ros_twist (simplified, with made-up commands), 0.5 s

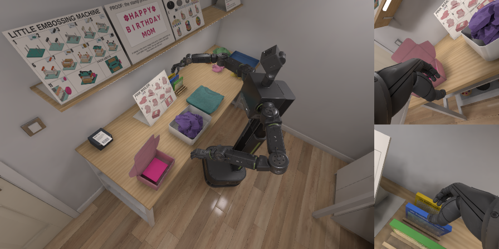R 609 -559 172, 21 27 -94, 80 -59 1, 29, tips 13 18 104, 18 60 105, 3 60 105, -11 61 103, -23 63 92. L 492 325 152, 19 -8 -98, -89 41 -21, 30, tips 12 -18 104, 18 -61 105, 3 -61 105, -11 -61 102, -23 -63 92. Base. Camera 719 875 1169, -14 -62 -77, -99 8 12

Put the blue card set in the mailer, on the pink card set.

right_twist: {linear: {x: -0.001, y: -0.001, z: -0.003}, angular: {x: 0.01, y: 0.00, z: 0.00}}
right_gripper: {position: 0.030}
right_thumb: {thumb_x: 0.000, thumb_y: 0.000, thumb_z: 0.000}
right_index: {index_x: 0.000, index_y: 0.000, index_z: 0.000}
right_middle: {middle_x: 0.000, middle_y: 0.000, middle_z: 0.000}
right_ring: {ring_x: 0.000, ring_y: 0.000, ring_z: 0.000}
right_little: {little_x: 0.000, little_y: 0.000, little_z: 0.000}
left_twist: {linear: {x: -0.001, y: 0.000, z: 0.000}, angular: {x: 0.00, y: 0.00, z: 0.00}}
left_gripper: {position: 0.031}
left_thumb: {thumb_x: 0.000, thumb_y: 0.000, thumb_z: 0.000}
left_index: {index_x: 0.000, index_y: 0.000, index_z: 0.000}
left_middle: {middle_x: 0.000, middle_y: 0.000, middle_z: 0.000}
left_ring: {ring_x: 0.000, ring_y: 0.000, ring_z: 0.000}
left_little: {little_x: 0.000, little_y: 0.000, little_z: 0.000}
cmd_vel: {linear: {x: 0.000, y: 0.000}, angular: {z: 0.000}}
